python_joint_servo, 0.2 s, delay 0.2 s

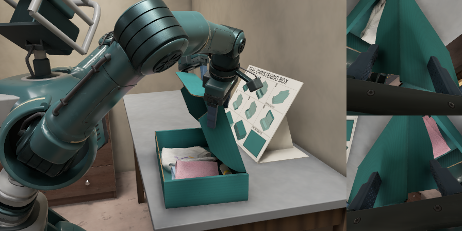R joints 140 33 -127 99 -35 61 -94, 449 -78 244, 5 42 -90, -66 -66 -35, 78. L joints 126 49 -115 81 135 -88 57, 490 243 245, -4 -42 -90, 48 -81 36, 79. Torso joints 271. Base. Camera 148 -862 497, 22 93 -29, 97 -24 -4
right.servo_j([2.444, 0.570, -2.208, 1.726, -0.609, 1.060, -1.633])
right.gripper.move(0.078)
left.servo_j([2.207, 0.864, -2.005, 1.413, 2.358, -1.530, 0.991])
left.gripper.move(0.079)
torso.move(0.271)
base.move(0.000, 0.000, 0.000)

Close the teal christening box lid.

right.servo_j([2.449, 0.580, -2.215, 1.772, -0.622, 1.032, -1.612])
left.servo_j([2.208, 0.894, -2.008, 1.465, 2.346, -1.513, 1.006])
left.gripper.move(0.078)
